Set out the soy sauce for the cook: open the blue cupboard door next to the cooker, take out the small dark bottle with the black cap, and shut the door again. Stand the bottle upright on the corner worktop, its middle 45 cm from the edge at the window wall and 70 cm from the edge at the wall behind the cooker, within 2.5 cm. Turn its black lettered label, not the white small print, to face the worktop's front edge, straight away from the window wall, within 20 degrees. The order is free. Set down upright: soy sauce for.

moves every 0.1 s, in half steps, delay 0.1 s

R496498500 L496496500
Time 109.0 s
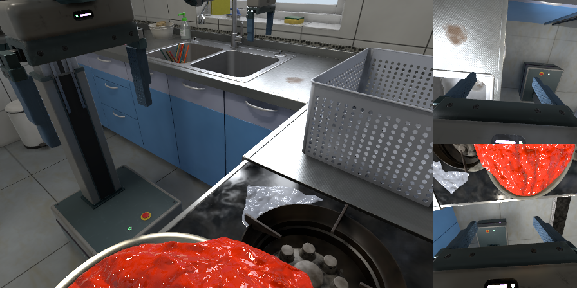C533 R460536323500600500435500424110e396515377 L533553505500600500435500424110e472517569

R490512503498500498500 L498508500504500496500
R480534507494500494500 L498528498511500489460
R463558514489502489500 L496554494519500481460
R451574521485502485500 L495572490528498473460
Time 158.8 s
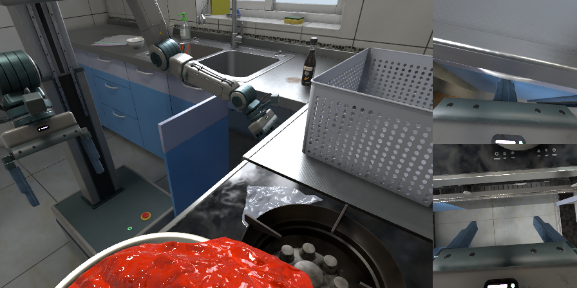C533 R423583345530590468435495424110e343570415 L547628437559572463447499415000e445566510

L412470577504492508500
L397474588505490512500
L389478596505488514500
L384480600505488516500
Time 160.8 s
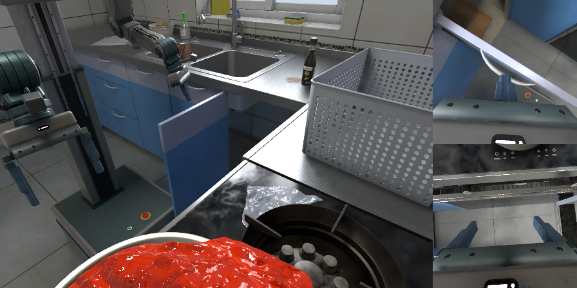C533 R423582345530590468435495424110e343570415 L462616509530595493478499402000e386548580

L483588521503490510500
L510562497
L529534476502494500500
L544514458502488494500
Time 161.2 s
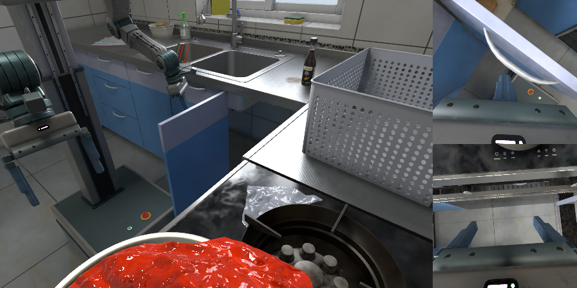C533 R423582345530590468435495424110e343570415 L460627511526596495482500402000e385549577

L555504445503480488500
L568500438505474484500
L580500434505470482500
L592498435505468480500
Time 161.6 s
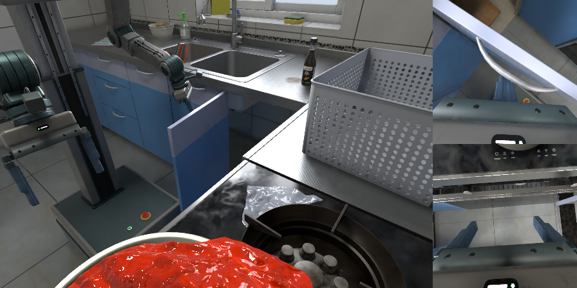C533 R423582345530590468435495424110e343570415 L470628502533594501494503400000e388559562

L601498439505466478500
L611498448505464476500
L617498456505462476500
L622496469505462474500
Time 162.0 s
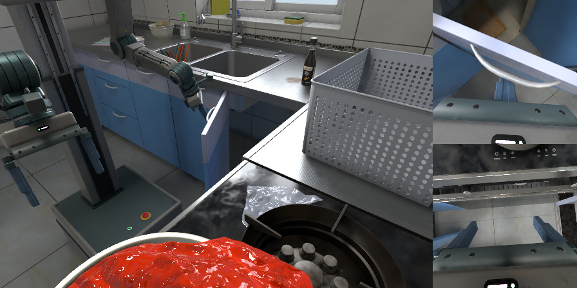C533 R423582345530590468435495424110e343570415 L487629494542590511514506401000e397566547

L625496479505462476500
L627496491505462476500
L626496503505462476500
L621496515505464476500
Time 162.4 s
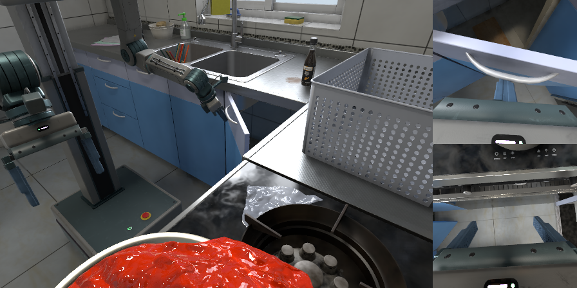C533 R423583345530590468435495424110e343570415 L504629491549585521532506405000e407569539

L615496522505466476500
L603496530505468478500
L590496533505470480500
L578496536505474484500
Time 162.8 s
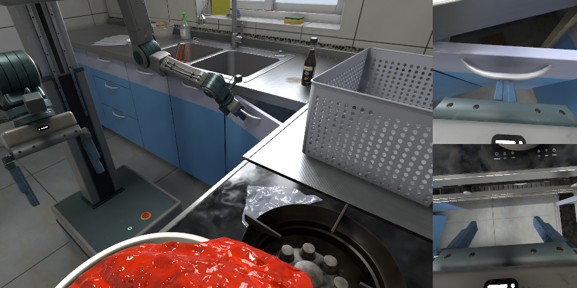C533 R423582345530590468435495424110e343570415 L521629495553578533549504413000e421570533

L566496536503478486500
L556496533503482488500
L546496529503484490500
L535496524502488492500
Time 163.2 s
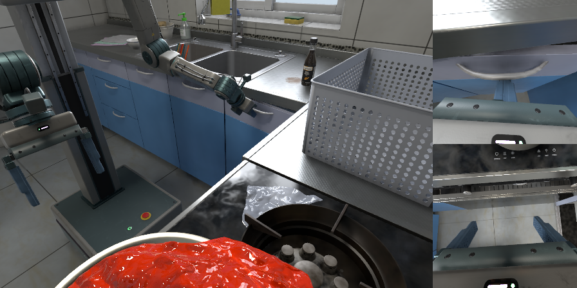C533 R423582345530590468435495424110e343570415 L533629500554573542560501420000e433569531

L525496519502490494500
hold
hold
L502496502500498498500
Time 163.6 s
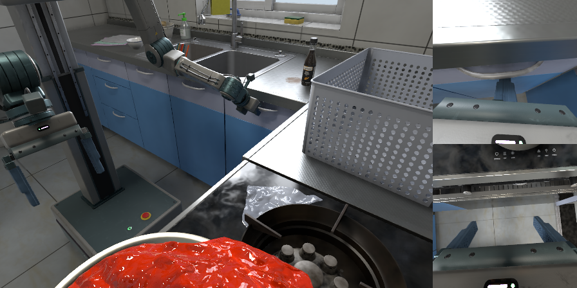C533 R423582345530590468435495424110e343570415 L536629503554571545563500423000e435568530

hold
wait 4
L498500500
L500500500
hold
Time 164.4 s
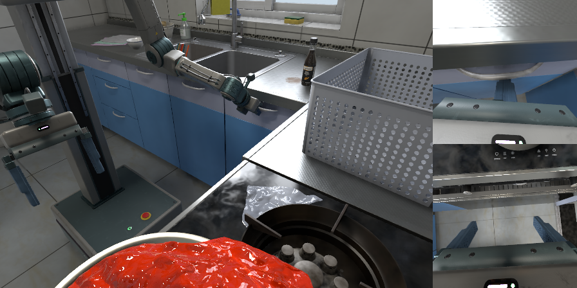C533 R423582345530590468435495424110e343570415 L536629503554571545564500423000e436568530

L500500500
hold
hold
hold
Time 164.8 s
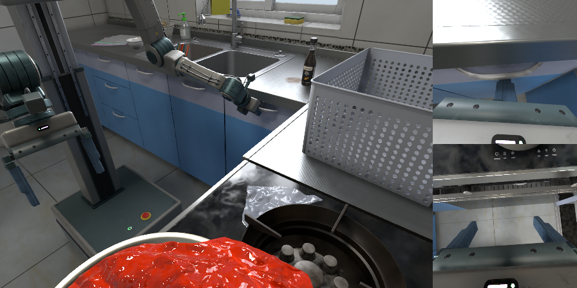C533 R423582345530590468435495424110e343570415 L537629503554571545564500423000e436568530

L481484485
L462470470500500500540
L439454449500500500540
L427442438500500500540
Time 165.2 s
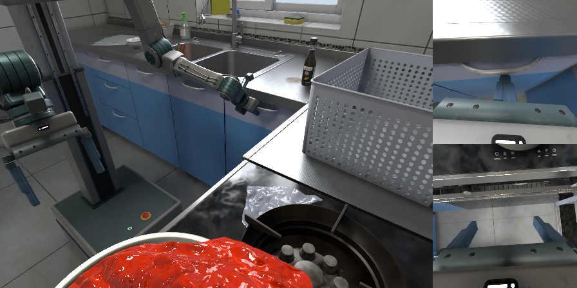C533 R424582345530590468435495424110e343570415 L534627500554571545564500423000e434568529

L422438434500500500540
L423440436500500500540
L433448444500500500540
L446458455500500500540
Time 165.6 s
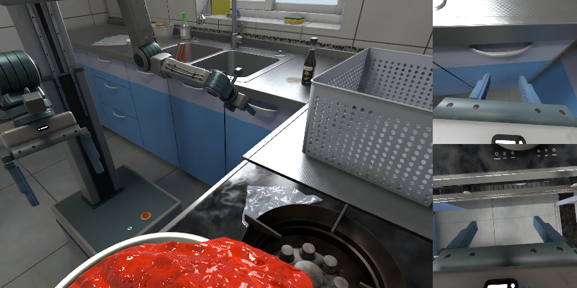C533 R423583345530590468435495424110e343570415 L521617489554571545564500423075e422571522

L463472472500500500535
hold
hold
hold
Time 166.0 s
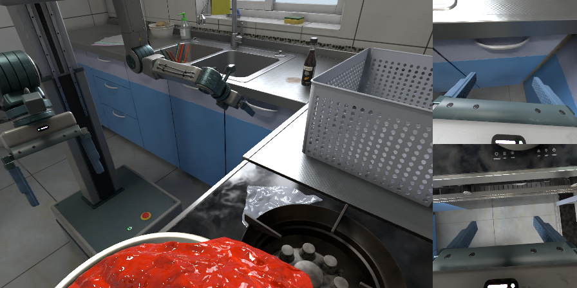C533 R423583345530590468435495424110e343570415 L517614485554571545564500423110e418571519

hold
hold
hold
hold
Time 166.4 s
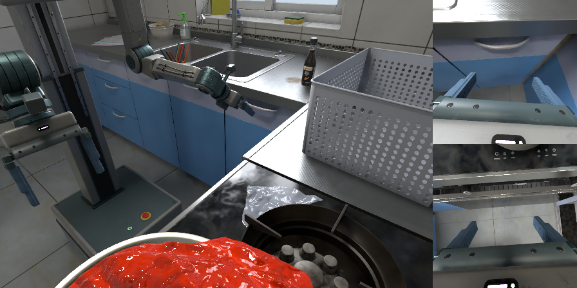C533 R423582345530590468435495424110e343570415 L517614485554571545564500423110e418571519

hold
hold
hold
hold
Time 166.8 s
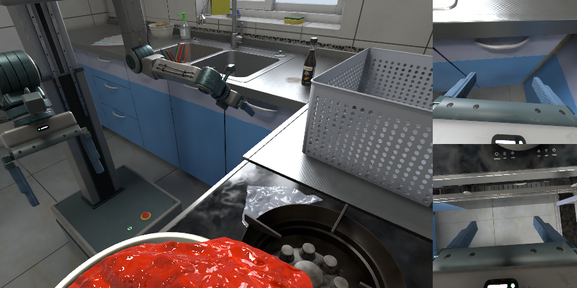C533 R423582345530590468435495424110e343570415 L517614485554571545564500423110e418571519

done
